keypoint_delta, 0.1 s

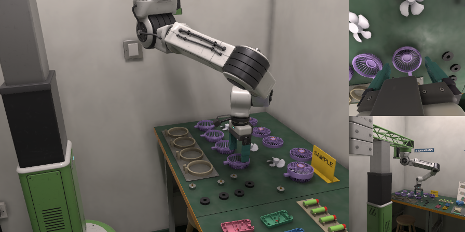R 220 614 1112, 0 100 0, 27 0 -96, 94. Base. Camera 672, -2 38 93, 100 4 0

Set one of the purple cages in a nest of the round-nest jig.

R500506500 B500500500
